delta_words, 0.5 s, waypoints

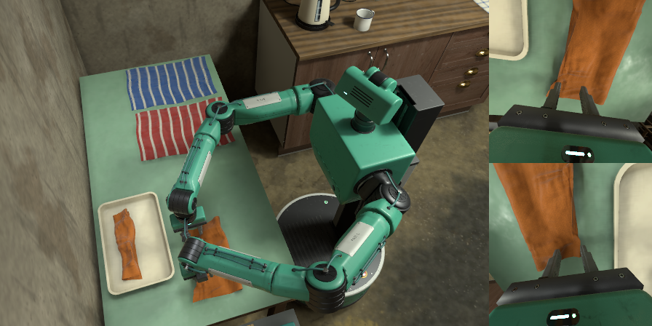R -150 1275 649, 9 100 1, -96 8 -28, 39. L -105 1273 494, 7 99 7, 95 -9 29, 39. Base. Camera 2139, 2 80 60, 100 -2 0

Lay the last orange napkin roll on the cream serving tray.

R right 61 up 4 away 51 tipnear 1 tipleft 4 open 17 L right 83 up 3 near 9 tipnear 1 tipleft 4 open 19 B500500500
